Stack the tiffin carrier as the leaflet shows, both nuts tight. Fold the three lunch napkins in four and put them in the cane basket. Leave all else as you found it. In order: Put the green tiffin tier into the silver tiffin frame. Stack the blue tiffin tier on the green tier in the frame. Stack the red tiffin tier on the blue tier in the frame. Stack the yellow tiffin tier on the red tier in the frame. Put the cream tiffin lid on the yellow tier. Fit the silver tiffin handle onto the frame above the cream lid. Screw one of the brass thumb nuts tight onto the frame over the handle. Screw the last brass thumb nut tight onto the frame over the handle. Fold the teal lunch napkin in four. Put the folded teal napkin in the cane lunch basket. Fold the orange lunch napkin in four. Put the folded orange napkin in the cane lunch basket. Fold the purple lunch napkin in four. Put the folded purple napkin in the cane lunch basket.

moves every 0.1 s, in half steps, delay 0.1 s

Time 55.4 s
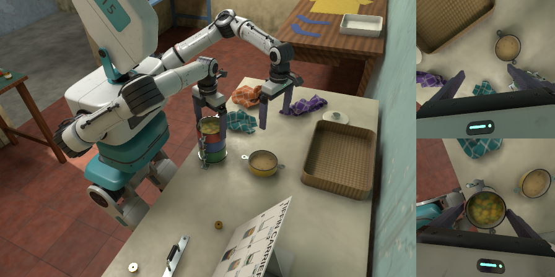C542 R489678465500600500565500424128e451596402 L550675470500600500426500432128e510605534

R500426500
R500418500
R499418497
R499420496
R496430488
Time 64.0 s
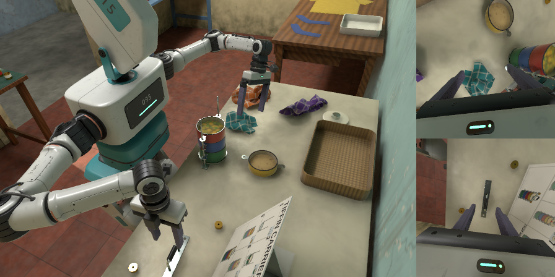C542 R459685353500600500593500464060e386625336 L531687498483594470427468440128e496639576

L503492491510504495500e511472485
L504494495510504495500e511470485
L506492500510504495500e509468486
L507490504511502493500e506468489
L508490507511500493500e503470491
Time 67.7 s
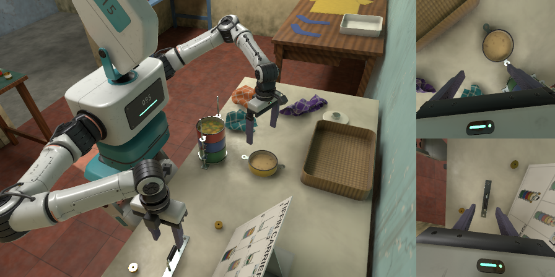C542 R459685353500600500593500464060e386625336 L538690461499600500426500433128e513610528

L500530437
L499538451
L501544466
L501548479
L499548489
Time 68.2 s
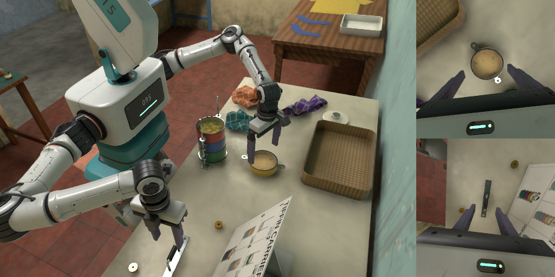C542 R459685353500600500593500464060e386625336 L538700447499600500426500433128e515616515

L499544496e503512491
L500538500
L500530500
L500522500
L500514500
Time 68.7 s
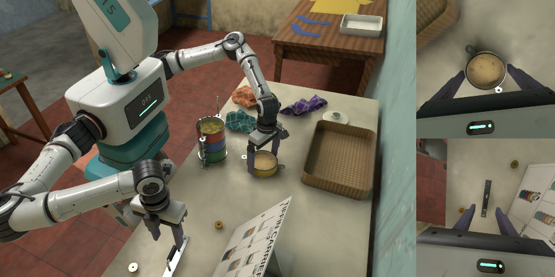C542 R459685353500600500593500464060e386625336 L538710446500600500426500433128e516620514

hold
L500502500
L500500500501500498470
hold
hold
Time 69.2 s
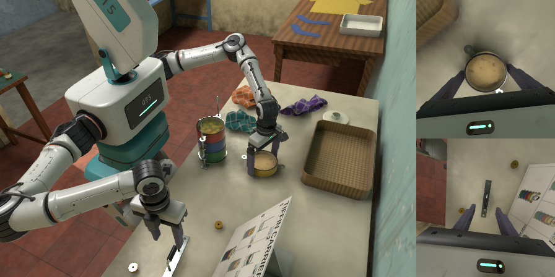C542 R459685353500600500593500464060e386625336 L538712446500600500426500433128e516620513

hold
hold
hold
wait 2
L500492500
L500482500
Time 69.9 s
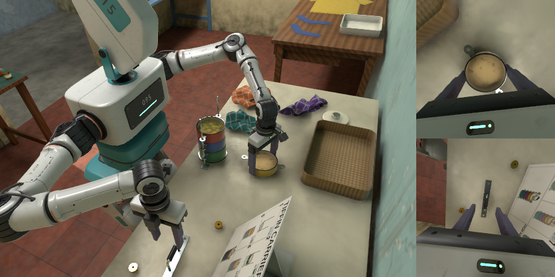C542 R459685353500600500593500464060e386625336 L538711446500600500426500433111e516620514

L500466500
L500450500
L500440500
L498438499499502502500e490468505
L497440501499506502500e492474506
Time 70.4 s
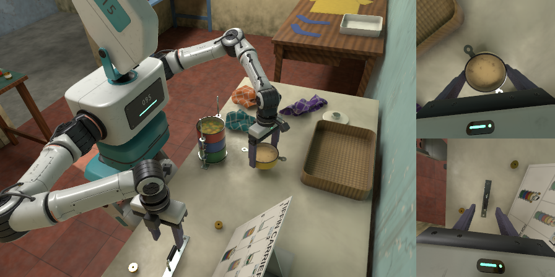C542 R459685353500600500593500464060e386625336 L538698446500600500425500433111e515614515

L495444503500512500500e492476506
L492448504500520500500
L488448504500526500500
L485452506500530500500
L486454504500530500500
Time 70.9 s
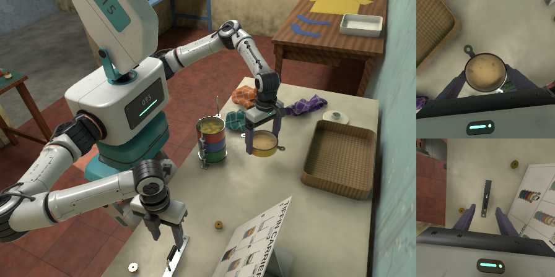C542 R459685353500600500593500464060e386625336 L535682447500600499412500453111e513608518

L488454504502530501500
L488454504502530501500
L486454504500530500500
L485456506500530500500e491480508
L485454506500530500500e489480507
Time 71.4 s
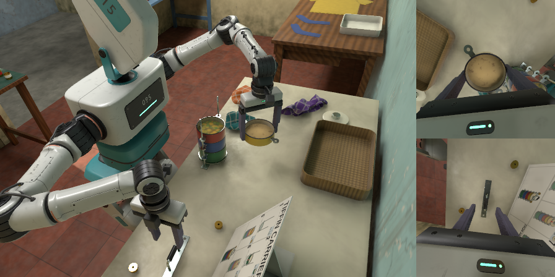C542 R460685353500600500593500464060e386625336 L531671448500600500403500477111e511604520

L488452504500530500500e490484505
L488454504500530500500e492486504
L486454504500530500500e492486504
L485454506500530500500e492486504
L485454506500530500500e493486502
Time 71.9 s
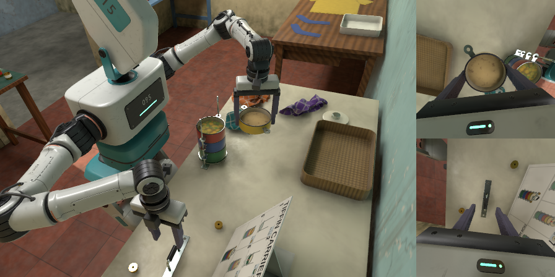C542 R459685353500600500593500464060e386625336 L528658449500600500400500507111e508600521

L483460507500530500500e492488504
L476464509500532500500e493490508
L466472514500532500500e493490515
L458480518500530500500
L453488520500530500500
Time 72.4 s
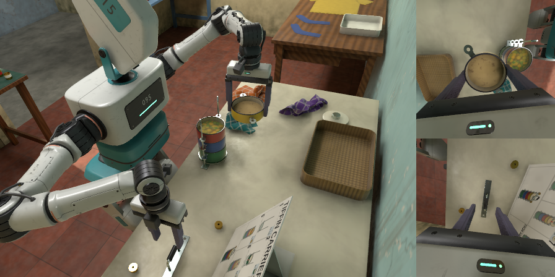C542 R459685353500600500593500464060e386625336 L520650452500600500407500536111e507597525

L451490522500530500500
L448492523502530501500
L446492522502530501500e493494521
L446492522499530502500e492494523
L446492524499530502500e495496522
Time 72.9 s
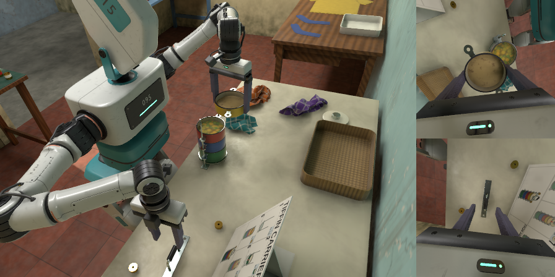C542 R459685353500600500593500464060e386625336 L504647459500600500423501564111e505597532

L444496523502526501500e496498520
L444500523502522501500e494498517
L450508523500516500500e496500520
L458520520499510502500e498504518
L473530512
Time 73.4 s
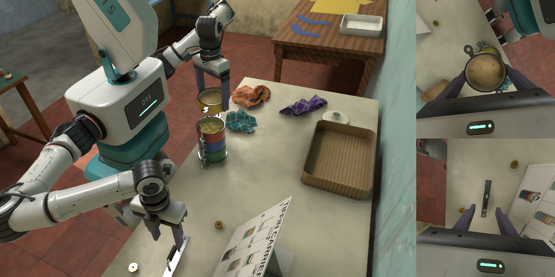C542 R459685353500600500593500464060e386625336 L491649465501600500435501576111e504596538

L485532506501502503500
L495524503
L497516501
hold
hold
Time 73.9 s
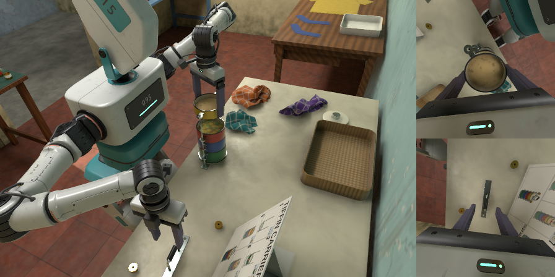C542 R459685353500600500593500464060e386625336 L489655466500600500435500576111e505599538

hold
L500500500
L500502500
L501504498
L503506499
L501510498
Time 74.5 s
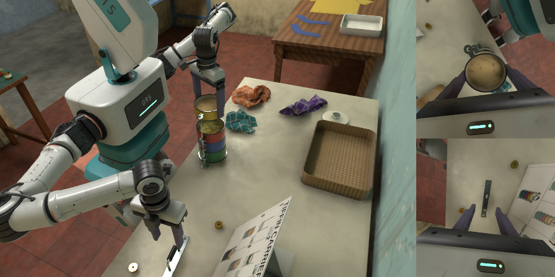C542 R459685353500600500593500464060e386625336 L489657466500600500435500576111e505599538

L500514500
L500514500
L500512500
L500508500
L500504500
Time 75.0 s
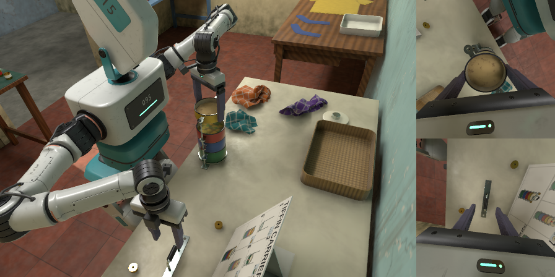C542 R459685353500600500593500464060e386625336 L489660465500600500435500576111e506601538

hold
L500500500
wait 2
L500502500
L500506500
L500514500
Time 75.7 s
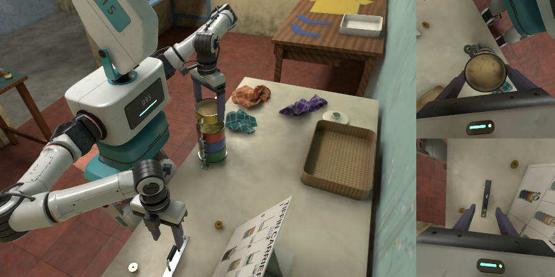C542 R459685353500600500593500464060e386625336 L489661465500600500435500576111e507601538

L500520500
L500524500e501502503
L500526500
L500526500
L499524502
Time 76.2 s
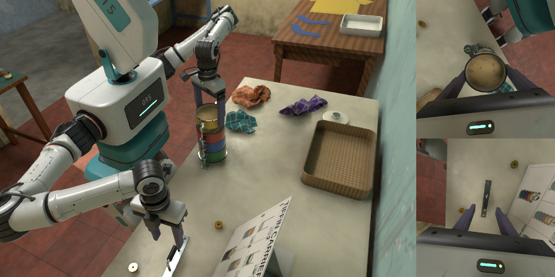C542 R459685353500600500593500464060e386625336 L489668465500600500435500576111e508603538

L500518500
L500514500
L500512500
L500508500
L500504500
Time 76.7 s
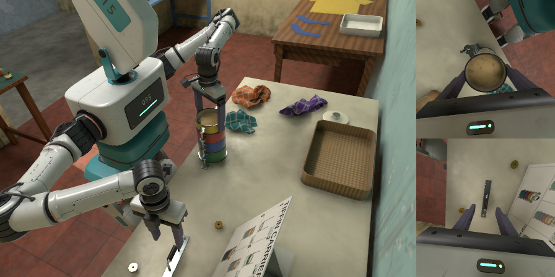C542 R459685353500600500593500464060e386625336 L489672465500600500435500576111e509605538

L500502500
hold
hold
L500500500500500500517
hold
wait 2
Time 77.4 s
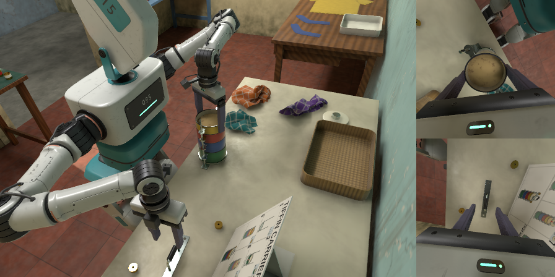C542 R459685353500600500593500464060e386625336 L489673465500600500435500576112e509605538

hold
hold
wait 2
L500490500
L500478500
L498456499
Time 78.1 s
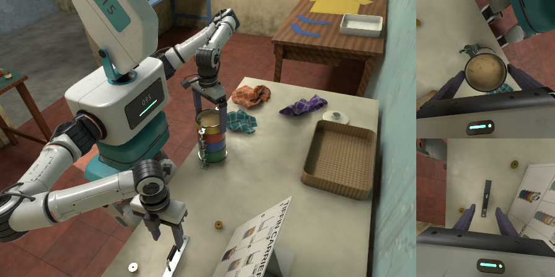C542 R459685353500600500593500464060e386625336 L489671465500600500435500576128e508604538

L498438499e485474501
L502424501e480468502
L505422504501502498500
L518434510501504496500
L532454519503506497493
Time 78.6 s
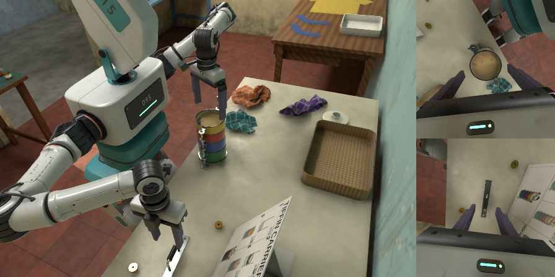C542 R459685353500600500593500464060e386625336 L490653466501600500436501577128e504598539

L553478530504510493500
L573498539506514489487e501516530
L582508544506516489500e501520534
L584512547508516490485
L585516547508516488500e497518535
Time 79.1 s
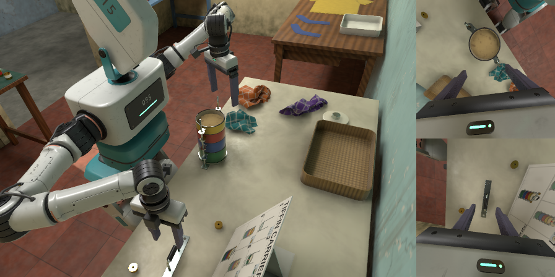C542 R459685353500600500593500464060e386625336 L510650477509599504447501585110e505603547

L589516549507518485495e490512537
L587512548506518487500e492516535
L585514547506516487494e496522530
L587520544506516487500e499526527
L586524539505516485497e501528523
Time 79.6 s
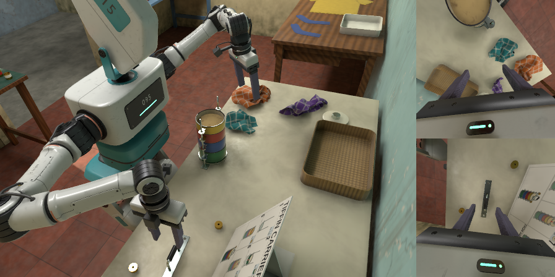C542 R459685353500600500593500464060e386625336 L534655491521597508462500593099e503608556

L586528533505514485500e499524521
L586534527503512484497
L587540523503510484500
L588542521501510484497
L588542521501510484500
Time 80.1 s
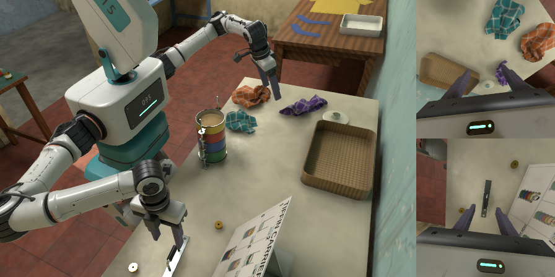C542 R459685353500600500593500464060e386625336 L558665499535593508473501596090e504616560

L587542518501510484496
L587542518501512484500
L589542519501512484497e503516503
L587542518501510484500
L585540516501510484497
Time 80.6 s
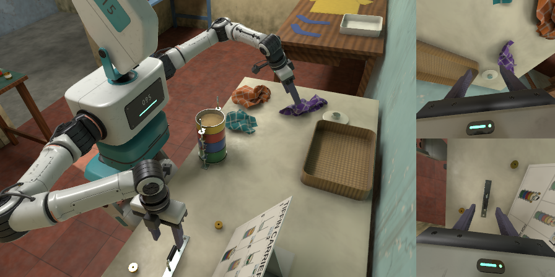C542 R459685353500600500593500464060e386625336 L583676505548587506484502599083e505622561

L587542518501510484500
L589542517501512484497
L587542516501512484500
L587542516501510484496
L587540516499510483500
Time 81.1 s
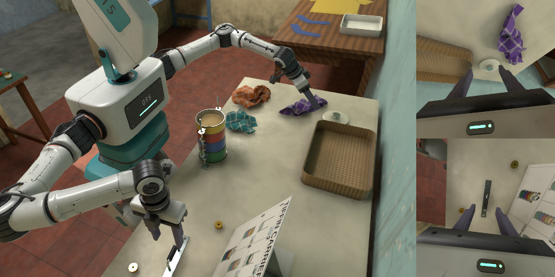C542 R459685353500600500593500464060e386625336 L604687510559580503493501600073e509628558

L583540515499512483497
L578536513501510484500
L570530511501508485500e518518466
L551522506499506489500e513514473
L529512501498504493500
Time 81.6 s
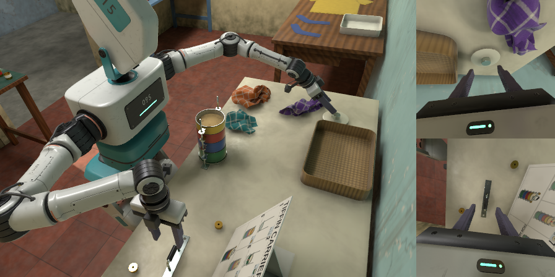C542 R460685353500600500593500464060e386625336 L625697516569572499502499600070e513635550

L513504498
L505500497
hold
hold
L503504499
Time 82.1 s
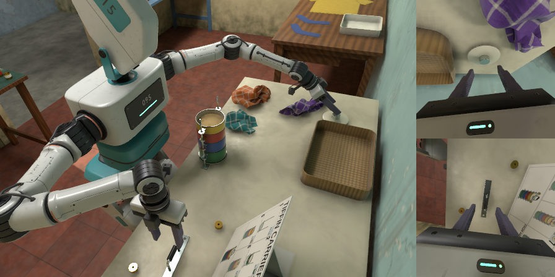C542 R459685353500600500593500464060e386625336 L628698516571571498503500600070e514636549

L507510498500500500494
L511518497
L515526499500500500489
L517530499
L517532499500500500496
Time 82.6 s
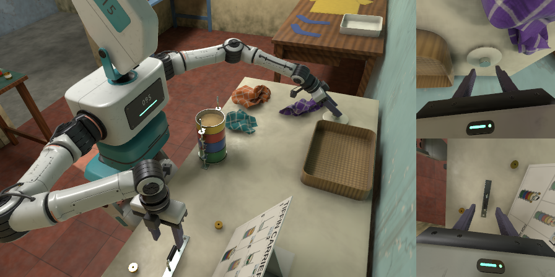C542 R459685353500600500593500464060e386625336 L632705515571571497503500600055e515639544

L511528499
L504522499
L502514501
L502510501
hold
